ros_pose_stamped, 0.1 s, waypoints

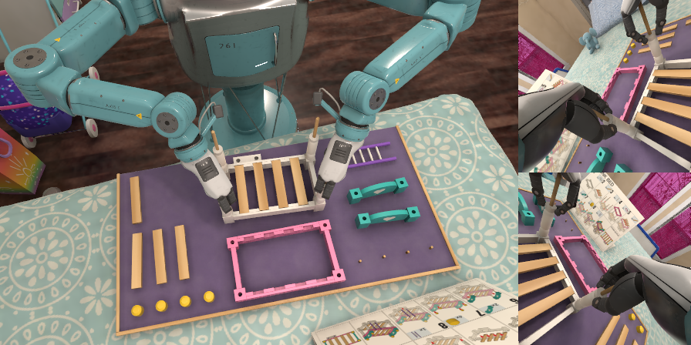R 603 -117 163, 0 0 -100, 93 36 0, 17, tips 15 30 124, 24 62 125, 7 62 125. L 614 118 163, 0 0 -100, -86 52 0, 17, tips 16 -31 124, 24 -64 125, 6 -62 125. Base. Camera 916 -65 876, -45 5 -89, 18 98 -3
right_pose: {position: {x: 0.6026, y: -0.1173, z: 0.1633}, orientation: {x: -0.566, y: -0.824, z: 0.002, w: 0.001}}
right_gripper: {position: 0.0170}
right_thumb: {thumb_x: 0.0151, thumb_y: 0.0301, thumb_z: 0.1244}
right_index: {index_x: 0.0235, index_y: 0.0617, index_z: 0.1250}
right_middle: {middle_x: 0.0067, middle_y: 0.0625, middle_z: 0.1251}
left_pose: {position: {x: 0.6137, y: 0.1181, z: 0.1628}, orientation: {x: -0.491, y: 0.871, z: 0.002, w: 0.001}}
left_gripper: {position: 0.0170}
left_thumb: {thumb_x: 0.0160, thumb_y: -0.0312, thumb_z: 0.1237}
left_index: {index_x: 0.0236, index_y: -0.0644, index_z: 0.1252}
left_middle: {middle_x: 0.0062, middle_y: -0.0621, middle_z: 0.1247}
base: {forward: 0.0000, left: 0.0000, turn_left: 0.000}

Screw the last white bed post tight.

right_pose: {position: {x: 0.6026, y: -0.1168, z: 0.1638}, orientation: {x: -0.762, y: -0.648, z: -0.001, w: 0.001}}
right_gripper: {position: 0.0024}
right_thumb: {thumb_x: 0.0163, thumb_y: 0.0394, thumb_z: 0.1213}
right_index: {index_x: 0.0228, index_y: 0.0577, index_z: 0.1239}
right_middle: {middle_x: 0.0064, middle_y: 0.0577, middle_z: 0.1231}
left_pose: {position: {x: 0.6147, y: 0.1181, z: 0.1627}, orientation: {x: -0.249, y: 0.968, z: 0.002, w: 0.000}}
left_gripper: {position: 0.0032}
left_thumb: {thumb_x: 0.0158, thumb_y: -0.0385, thumb_z: 0.1216}
left_index: {index_x: 0.0235, index_y: -0.0598, index_z: 0.1241}
left_middle: {middle_x: 0.0061, middle_y: -0.0585, middle_z: 0.1232}
base: {forward: 0.0003, left: 0.0006, turn_left: 0.000}
